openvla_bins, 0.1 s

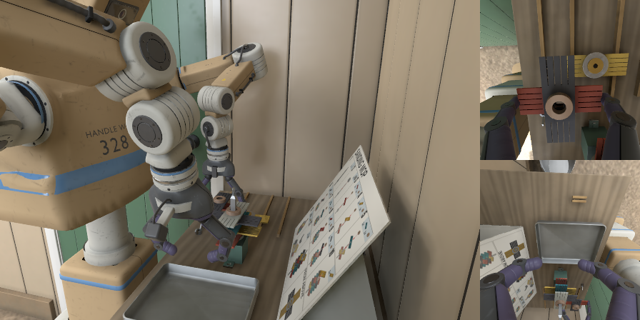R -75 152 504, 7 85 52, -96 -8 25, 52, tips 0 -34 133, 0 34 133. L -59 132 928, 1 94 34, 97 8 -24, 126, tips 0 72 146, 0 -70 146. Base. Camera 465, 0 -96 -29

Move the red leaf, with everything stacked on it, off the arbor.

128 128 128 128 128 128 105 128 128 128 128 128 128 128 136 130 128 128 128 225 128 129 128 128 127 128 128 128 128
